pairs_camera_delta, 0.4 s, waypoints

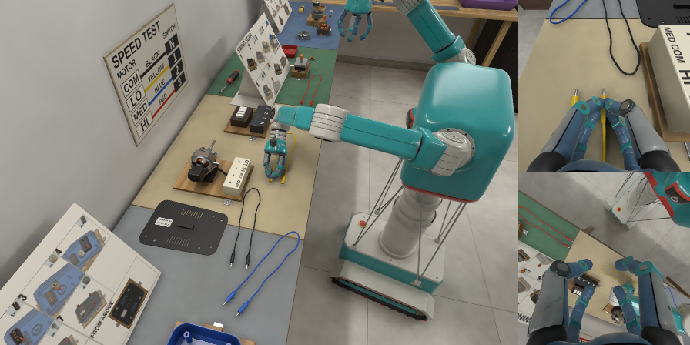R 314 -460 1067, 1 70 71, -44 64 -63, 46, tips 0 -30 124, 30 0 123, 0 30 123, -30 0 123. L 45 10 1123, -17 99 -1, -81 -14 -57, 6, tips 0 6 123, 5 0 124, 0 -13 121, -13 0 121. Base. Camera 823, -1 -70 -71

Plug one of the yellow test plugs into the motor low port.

R: position x=-1 y=+0 z=+0 grip=+1 thumb thumb_x=+0 thumb_y=+0 thumb_z=+0 index index_x=+0 index_y=+0 index_z=+0 middle middle_x=+0 middle_y=+0 middle_z=+0 ring ring_x=+0 ring_y=+0 ring_z=+0 | L: position x=-1 y=-3 z=-6 rotation rx=-0.1 ry=+0.1 rz=-0.2 grip=-5 thumb thumb_x=+0 thumb_y=-21 thumb_z=-17 index index_x=-31 index_y=+0 index_z=-28 middle middle_x=+0 middle_y=+28 middle_z=-20 ring ring_x=+28 ring_y=+0 ring_z=-21 | base forward=+0 left=+0 turn_left=+0.0
